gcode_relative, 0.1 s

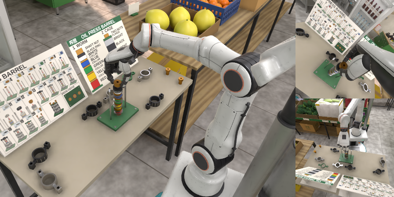R 538 -170 212, -1 1 -100, 100 -4 -1, 14, tips 22 41 176, 23 91 178, 10 63 90, -14 59 81, -31 59 73. Base. Camera 73 635 959, 27 -69 -67, -91 -41 6

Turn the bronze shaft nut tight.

G91 G1 X0.5 Y-0.5 Z0.1 A0.3 B0.3 C-4.9 S0.1
M100 (middle) 0.0 1.9 0.1
